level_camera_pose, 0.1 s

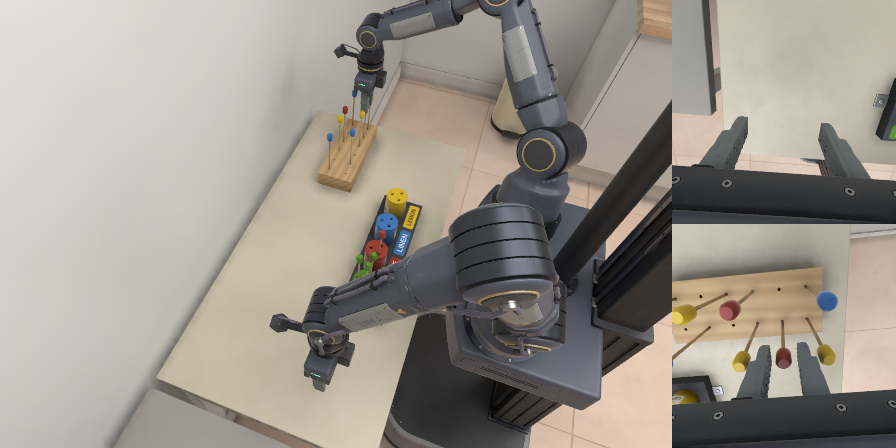R 104 855 1055, 0 100 0, 36 0 93, 25. L 2 876 311, 0 100 0, 35 0 94, 70. Base. Camera 1023, 2 80 60, 100 -2 0
R526714514500600500536500593025 L500719328500600500535500594070 B500500500

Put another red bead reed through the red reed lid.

R526714513500600500535500593010
